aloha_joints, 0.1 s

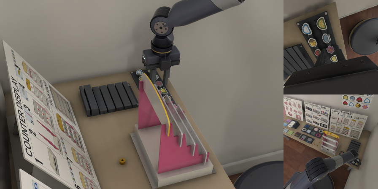R joints 25 60 63 0 57 58, 574 -237 22, 0 0 -100, -99 -12 0, 32. Torso joints 495. Base. Camera 827 705 788, -15 -75 -65, -98 18 3
[0.432, 1.045, 1.104, -0.001, 0.990, 1.017, 0.29, 0.495, 0.000, 0.000, 0.000]

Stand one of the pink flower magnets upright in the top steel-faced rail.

[0.431, 1.046, 1.108, -0.003, 0.983, 1.021, 0.29, 0.495, 0.000, 0.000, 0.000]
